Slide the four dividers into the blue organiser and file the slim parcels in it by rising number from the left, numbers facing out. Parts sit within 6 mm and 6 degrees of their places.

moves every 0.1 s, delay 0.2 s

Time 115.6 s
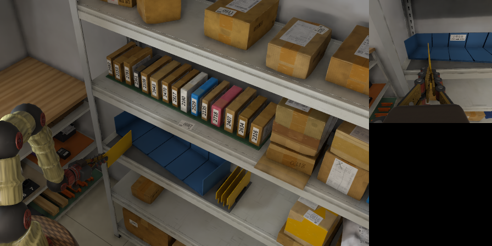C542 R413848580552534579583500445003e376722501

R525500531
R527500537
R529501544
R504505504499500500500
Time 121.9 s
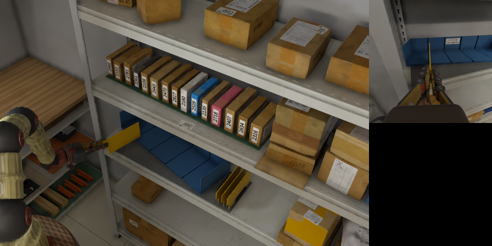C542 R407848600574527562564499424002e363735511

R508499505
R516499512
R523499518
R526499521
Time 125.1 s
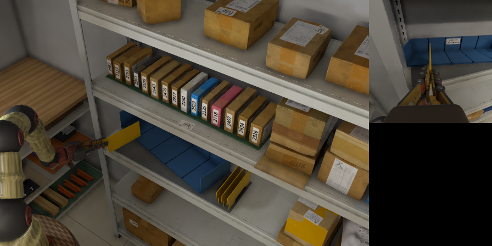C542 R403846596573528562565499424002e360731509

R497503496
hold
hold
hold
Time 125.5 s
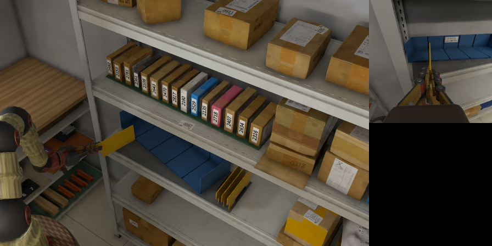C542 R400848594574528562564499424002e358732509

hold
hold
hold
R500497499
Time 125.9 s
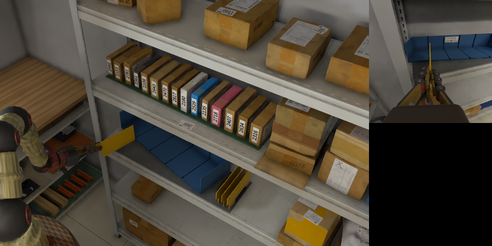C542 R400848594574528562565499424002e358732509

hold
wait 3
R501498499500499500500
hold
R501498499500498501500
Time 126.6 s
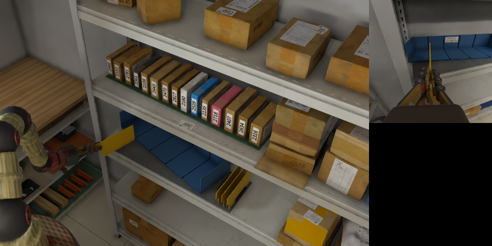C542 R400847594573528562565499424002e358732509

R501498499
R502498499500499501500
R502498498500499501500
R501498499500499500500
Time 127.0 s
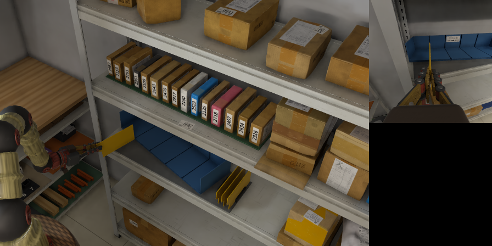C542 R400848594572530563566499425002e359731509

R501498499
R502498501
R504498502
R505498503
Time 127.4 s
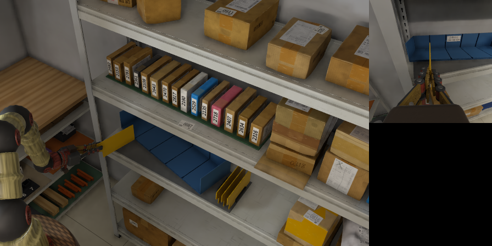C542 R401848595571530564567499426002e360731509

R505498502
R505497502
R505497502
R504498503
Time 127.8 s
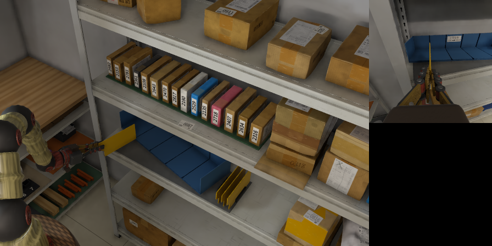C542 R403848596571530564567499426002e361731509

R504498503
R505498503
R505497502
R505498502
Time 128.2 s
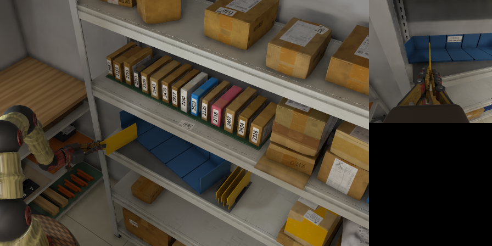C542 R405848598571530564567499426002e363731510

R504498502
R504498502
R504498502
R504498501
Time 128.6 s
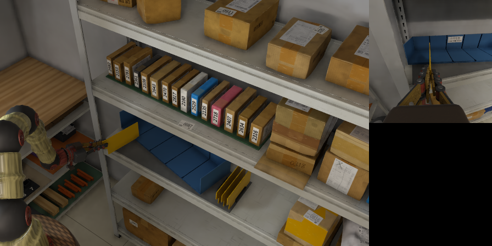C542 R407848600571530564567499426002e364732510

R502498500
hold
hold
R508497505
R517497513
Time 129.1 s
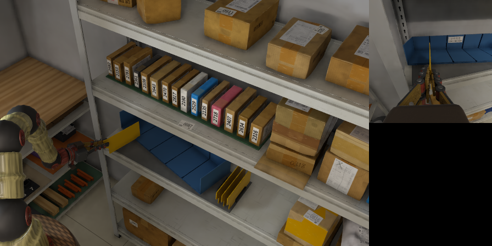C542 R407848600571530564567499426002e364732511

R524498520
R526498522
R526498523
R526497522
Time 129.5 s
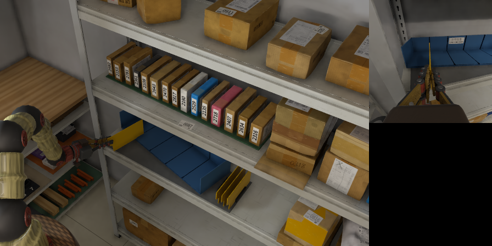C542 R415848607571530564567499426002e371735513

R526497522
R526497522
R524497520
R520497516
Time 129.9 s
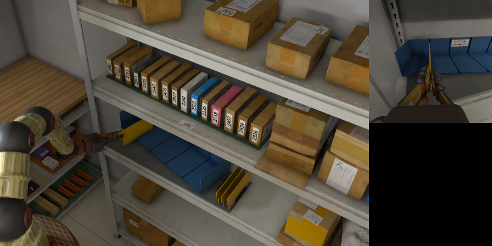C542 R426848617571530564567499426002e378739516

R515497511
R510497507
R505497503
hold
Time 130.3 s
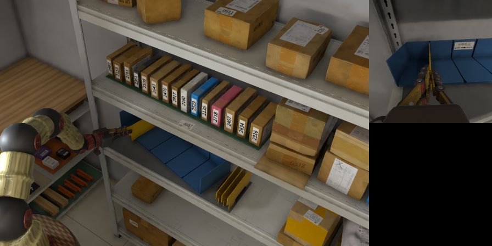C542 R434848624571530564567500426002e382742518

hold
hold
R501498499
R503498500
R504497502
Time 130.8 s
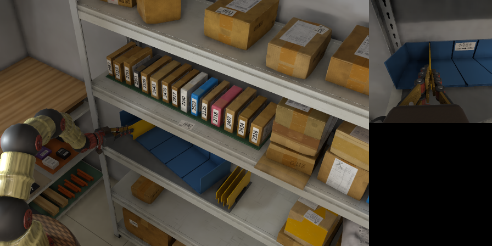C542 R435848625571530564567499426002e382742518

R505497502
R505497502
R504498502
R504498502
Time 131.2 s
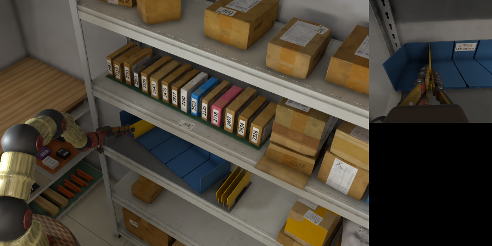C542 R437848627571530564567500426002e383743518

R504498502
R500497498
hold
hold
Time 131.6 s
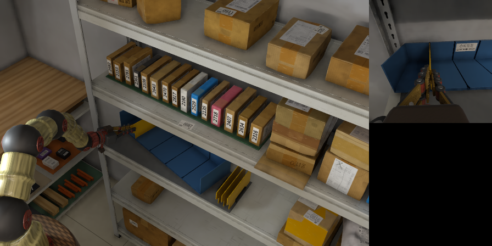C542 R437848627571530564567500426002e384743518

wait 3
R500498499500500500510
R500498499500500500509
hold
hold
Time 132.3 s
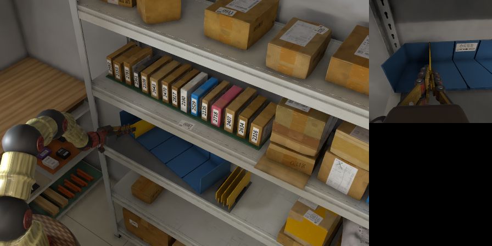C542 R437848627571530564567499426002e384743518

hold
hold
R499497497
R492497490
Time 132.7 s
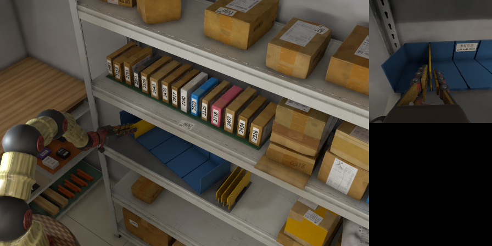C542 R437848627571530564567499426015e384744519

R484497484501499500527
R479498483500497500500
R480498487500494500500
R484500496500491500500
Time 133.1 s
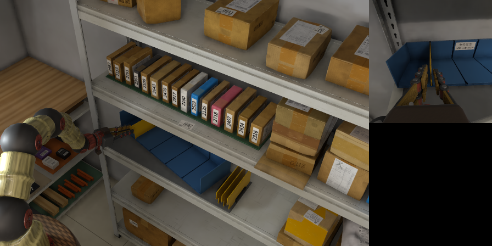C542 R431848623569530565569500427015e381740517

R490502505499487500500
R493501511499485501500
R494500513499484501500
R494500512499484501500
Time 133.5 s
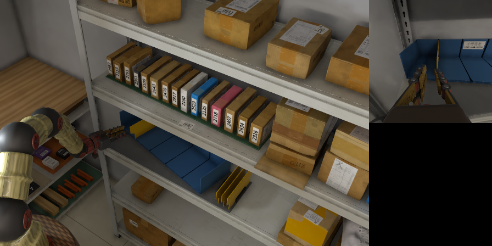C542 R425849625555531577582500442033e383738515

R494501512499484501500
R494500512500484501500
R494500512500484501500
R494501512499484501500
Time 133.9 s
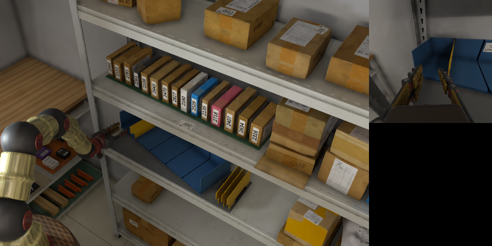C542 R422851630536533587592500462042e389739514

R495500513499485500500
R497500514499487500500
R498499515499490501500
R500497510
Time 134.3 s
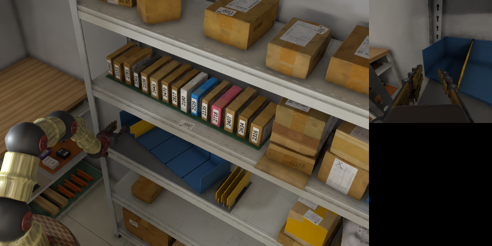C542 R421852637519534592598500480042e395741513

R500498502500498500500
hold
hold
R501497499
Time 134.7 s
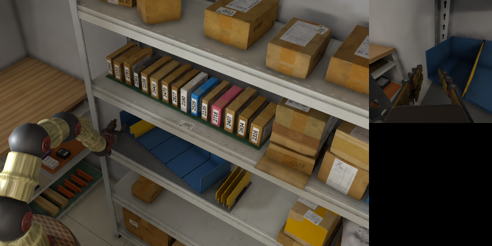C542 R420852638516535592599500483042e397742514

hold
R501497500
R502497500
hold
